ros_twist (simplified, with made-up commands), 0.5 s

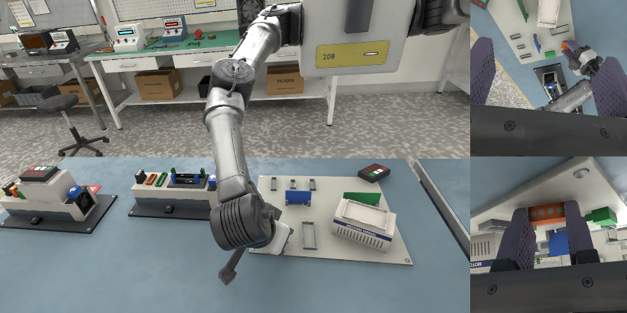R 620 -221 23, -50 26 -82, -47 -88 1, 31. L 598 60 372, 3 -8 -100, 90 -43 6, 94. Base. Camera 959 -200 476, -79 -19 -58, -16 98 -11

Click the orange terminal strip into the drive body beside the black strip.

right_twist: {linear: {x: -0.013, y: -0.045, z: 0.064}, angular: {x: -0.08, y: -0.19, z: 0.26}}
right_gripper: {position: 0.020}
left_twist: {linear: {x: 0.000, y: 0.000, z: 0.000}, angular: {x: 0.00, y: 0.00, z: 0.00}}
left_gripper: {position: 0.094}
cmd_vel: {linear: {x: 0.000, y: 0.000}, angular: {z: 0.000}}
